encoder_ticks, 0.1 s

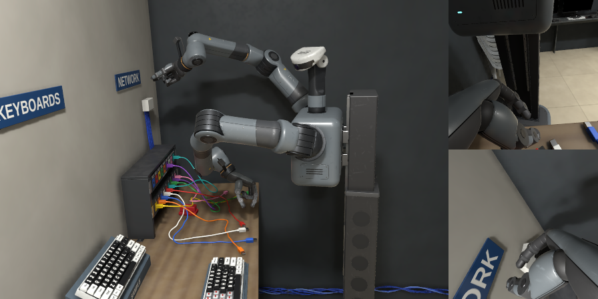R joints 138 42 -105 62 -94 74 -29, 704 -31 559, 84 35 -42, 26 -93 -27, 9, tips 26 28 124, 25 64 125, 6 44 75, -13 40 67. L joints 99 48 -116 106 -43 78 91, 300 99 87, -19 46 -87, 88 47 6, 9, tips 25 -28 124, 25 -64 125, 6 -43 75, -13 -40 67. Torso joints 605. Base. Camera -73 1486 674, 30 -92 -25, -95 -30 -5
3613,2526,850,2749,982,2890,1719,9,26,28,124,25,64,125,6,44,75,-13,40,67,3178,2590,723,3250,1561,2931,3080,9,25,-28,124,25,-64,125,6,-43,75,-13,-40,67,605,0,0,2048

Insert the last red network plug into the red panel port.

3613,2526,850,2750,982,2890,1719,10,25,28,124,25,64,125,6,44,75,-13,41,67,3137,2577,716,3236,1567,2862,3112,10,25,-27,124,25,-64,125,6,-43,75,-13,-40,67,605,0,0,2048
